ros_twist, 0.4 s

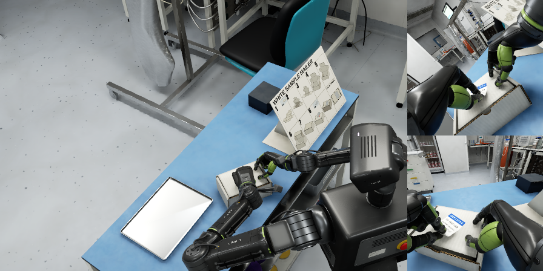R 499 181 91, 5 64 -76, 99 6 11, 16, tips 18 25 124, 15 69 125, 7 43 74, -10 40 66, -21 39 59. L 459 239 113, 40 -10 -91, -91 10 -41, 0, tips 15 -40 125, 17 -50 125, 7 -45 62, -10 -44 55, -22 -42 50. Base. Camera -613 558 1593, 67 -11 -73, -27 -96 -11

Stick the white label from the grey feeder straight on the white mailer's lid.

right_twist: {linear: {x: 0.000, y: 0.000, z: 0.000}, angular: {x: 0.00, y: 0.00, z: 0.00}}
right_gripper: {position: 0.031}
right_thumb: {thumb_x: -0.003, thumb_y: 0.001, thumb_z: 0.001}
right_index: {index_x: 0.000, index_y: 0.000, index_z: 0.000}
right_middle: {middle_x: 0.000, middle_y: 0.000, middle_z: 0.000}
right_ring: {ring_x: 0.000, ring_y: 0.000, ring_z: 0.000}
right_little: {little_x: 0.000, little_y: 0.000, little_z: 0.000}
left_twist: {linear: {x: 0.003, y: 0.000, z: 0.008}, angular: {x: 0.00, y: 0.00, z: 0.00}}
left_gripper: {position: 0.000}
left_thumb: {thumb_x: 0.000, thumb_y: 0.000, thumb_z: 0.000}
left_index: {index_x: 0.000, index_y: 0.000, index_z: 0.000}
left_middle: {middle_x: 0.000, middle_y: 0.000, middle_z: 0.000}
left_ring: {ring_x: 0.000, ring_y: 0.000, ring_z: 0.000}
left_little: {little_x: 0.000, little_y: 0.000, little_z: 0.000}
cmd_vel: {linear: {x: 0.000, y: 0.000}, angular: {z: 0.000}}
